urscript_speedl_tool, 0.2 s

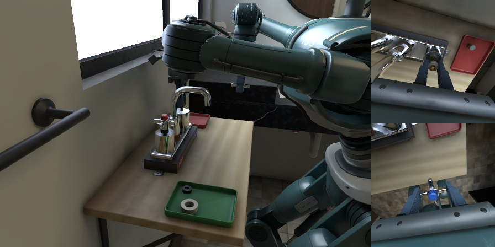R 175 223 846, 1 100 -1, 25 0 97, 57. L -10 269 818, 1 100 0, 25 0 97, 21. Base. Camera 392, 0 38 92, 100 -1 0

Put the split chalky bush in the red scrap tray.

speedl(in_tool([0.000, 0.000, 0.000, 0.00, 0.00, 0.00]), a=5) # right
rq_move(149) # right
speedl(in_tool([-0.005, 0.000, -0.108, 0.00, 0.00, 0.00]), a=5) # left
rq_move(227) # left
set_base([0.000, 0.000, 0.00])
